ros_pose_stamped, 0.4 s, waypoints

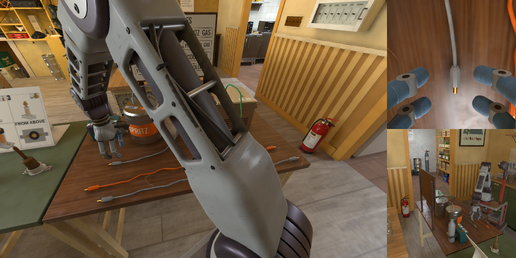R 848 163 91, 4 -1 -100, -91 40 -4, 46, tips 18 -31 147, 18 31 146, -18 31 147, -18 -31 147. Base. Head -35 38. Camera 299 141 547, 65 -45 -62, -57 -82 0
pose: {position: {x: 0.8480, y: 0.1630, z: 0.0907}, orientation: {x: -0.546, y: 0.838, z: -0.013, w: 0.013}}
gripper: {position: 0.0460}
thumb: {thumb_x: 0.0183, thumb_y: -0.0310, thumb_z: 0.1467}
index: {index_x: 0.0184, index_y: 0.0310, index_z: 0.1465}
middle: {middle_x: -0.0184, middle_y: 0.0310, middle_z: 0.1466}
ring: {ring_x: -0.0184, ring_y: -0.0312, ring_z: 0.1466}
base: {forward: 0.0000, left: 0.0000, turn_left: 0.000}
head: {pan: -0.605, tilt: 0.666}

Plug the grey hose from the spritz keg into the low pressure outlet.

pose: {position: {x: 0.8478, y: 0.1620, z: 0.0748}, orientation: {x: -0.537, y: 0.843, z: -0.001, w: 0.011}}
gripper: {position: 0.0457}
index: {index_x: 0.0184, index_y: 0.0307, index_z: 0.1466}
middle: {middle_x: -0.0184, middle_y: 0.0316, middle_z: 0.1465}
ring: {ring_x: -0.0184, ring_y: -0.0309, ring_z: 0.1465}
